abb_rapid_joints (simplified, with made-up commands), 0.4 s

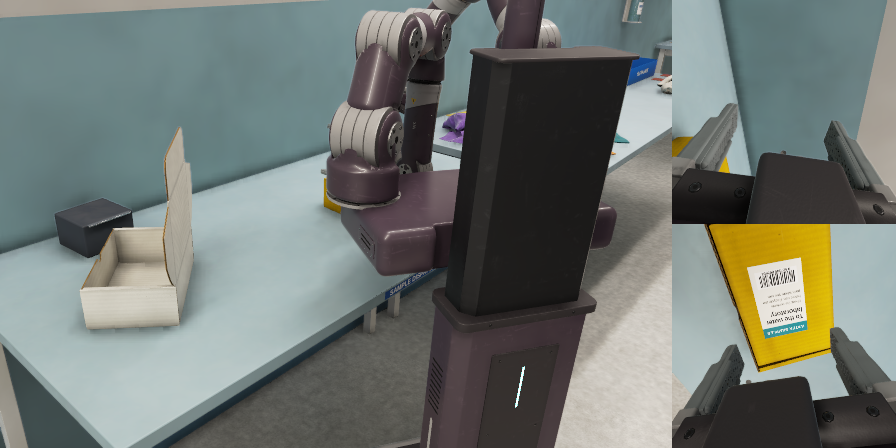R joints -18 37 -12 111 3 34 -101, 484 -44 187, 16 8 -98, 88 44 18, 94. L joints -46 26 53 108 79 -90 84, 411 143 187, 83 55 -2, 14 -17 98, 94. Torso joints 702. Base. Camera -845 522 601, 87 -27 -42, -29 -96 3
T_ROB_R: MoveAbsJ [-18.2,37.2,-11.8,110.9,2.7,33.5,-100.6], v10, fine, tool0;
T_ROB_R: g_MoveTo 93.6;
T_ROB_L: MoveAbsJ [-45.9,25.5,53.3,107.7,79.4,-90.2,83.9], v10, fine, tool0;
T_ROB_L: g_MoveTo 94.0;
Set_torso [701.5];
Set_base [0.0,0.0,0.0];

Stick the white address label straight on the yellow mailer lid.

Stop;
